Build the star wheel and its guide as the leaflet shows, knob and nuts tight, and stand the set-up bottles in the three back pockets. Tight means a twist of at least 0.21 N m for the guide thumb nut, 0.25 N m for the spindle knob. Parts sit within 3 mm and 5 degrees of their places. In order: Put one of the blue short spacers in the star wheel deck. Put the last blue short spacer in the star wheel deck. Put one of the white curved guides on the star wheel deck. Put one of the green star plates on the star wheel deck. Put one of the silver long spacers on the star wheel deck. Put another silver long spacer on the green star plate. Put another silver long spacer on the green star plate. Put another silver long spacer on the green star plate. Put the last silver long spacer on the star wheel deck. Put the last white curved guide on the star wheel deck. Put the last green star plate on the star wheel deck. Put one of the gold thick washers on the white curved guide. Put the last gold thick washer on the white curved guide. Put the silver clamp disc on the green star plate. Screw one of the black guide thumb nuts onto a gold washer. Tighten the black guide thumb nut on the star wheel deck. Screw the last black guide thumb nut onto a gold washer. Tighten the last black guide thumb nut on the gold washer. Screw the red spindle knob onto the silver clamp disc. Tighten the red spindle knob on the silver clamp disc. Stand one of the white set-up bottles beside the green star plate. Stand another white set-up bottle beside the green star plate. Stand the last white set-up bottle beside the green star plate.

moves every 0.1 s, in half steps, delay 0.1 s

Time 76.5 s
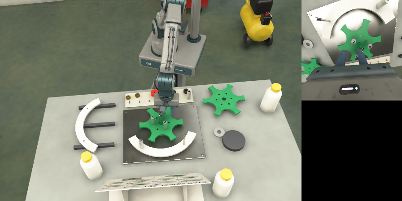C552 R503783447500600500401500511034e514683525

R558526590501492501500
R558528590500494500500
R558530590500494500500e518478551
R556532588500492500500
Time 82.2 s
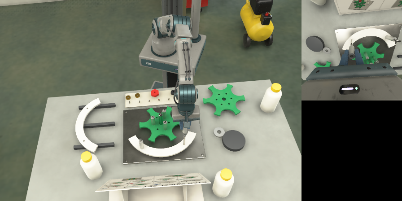C552 R520772417500600499400500495019e519704505

R501540501
R500528500e510508496
R500538500
R499558501
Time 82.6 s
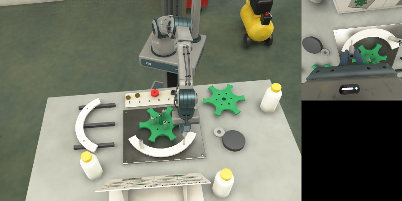C552 R521780417500600499400500495019e520706504

R500574500
R500578500
R500566500
R497548500
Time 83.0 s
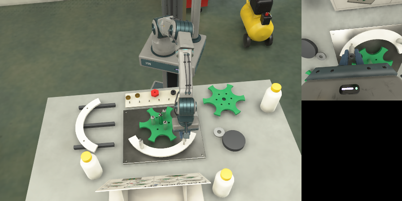C552 R521794417500600500400500495019e521709502

R499528499
R499516499
R500506500
hold
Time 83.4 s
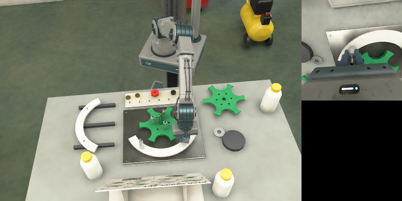C552 R521802418500600500400500495019e521712500

hold
R500502500500500500515
R500502500500500500511
hold
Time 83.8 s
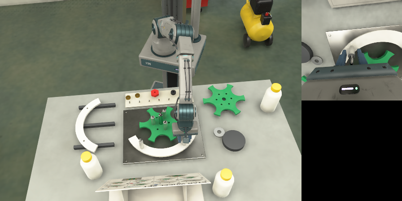C552 R521802417500600499400500495031e521712500

hold
hold
hold
R499472501
R499442501
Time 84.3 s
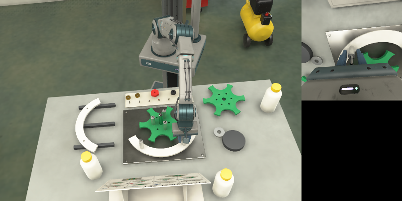C552 R521802418500600500400500495030e521712500

R500418500
R494416500500500500527
R470438507
R442466516
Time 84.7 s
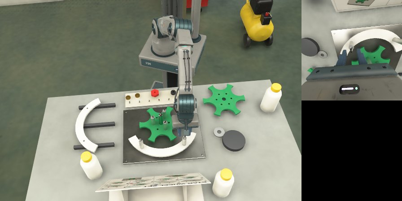C552 R518784418499600499400499495057e519705504

R417490522
R403502525
R397510528e465482510
R399514530e465486508
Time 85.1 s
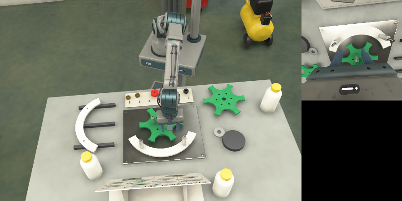C552 R499784423500600499400500495057e511699507

R400516528
R397516528
R397518528
R400520528
